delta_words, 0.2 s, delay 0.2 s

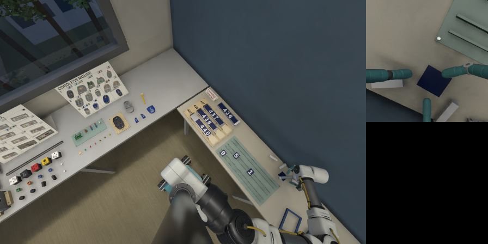R 734 1143 9, 4 100 -5, -53 7 85, 56, tips 0 -34 178, 30 17 178, -30 17 178. Base. Camera 1145, -1 93 36, 100 1 0

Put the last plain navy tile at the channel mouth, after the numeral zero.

R down 22 near 1 tipaway 0 close 1t500500500i500500500m500500500 B500500500
